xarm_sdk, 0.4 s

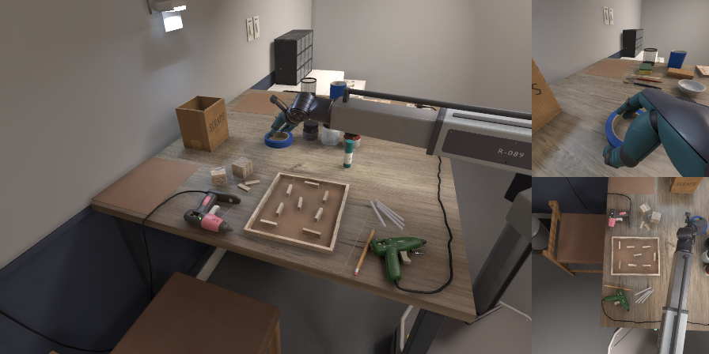R 503 -760 64, 48 -40 -78, -65 -76 0, 60, tips 15 10 122, 24 85 123, 6 85 123, -9 31 78, -18 32 70. Camera 890 181 549, -29 -77 -56, -92 38 -5
arm.set_servo_cartesian([503.0, -760.0, 63.9, -179.7, -39.0, -40.5])
arm.set_gripper_position(549)
arm.move_thumb(15.2, 10.0, 122.2)
arm.move_index(23.7, 85.1, 123.1)
arm.move_middle(5.9, 85.2, 122.8)
arm.move_ring(-8.6, 31.4, 78.4)
arm.move_little(-18.5, 32.0, 70.3)

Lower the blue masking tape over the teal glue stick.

arm.set_servo_cartesian([490.5, -786.2, 66.0, -179.9, -38.8, -20.7])
arm.set_gripper_position(550)
arm.move_thumb(15.2, 9.9, 122.2)
arm.move_index(23.7, 85.0, 122.6)
arm.move_middle(6.4, 85.3, 122.9)
arm.move_ring(-8.7, 31.5, 77.8)
arm.move_little(-17.5, 32.5, 69.8)
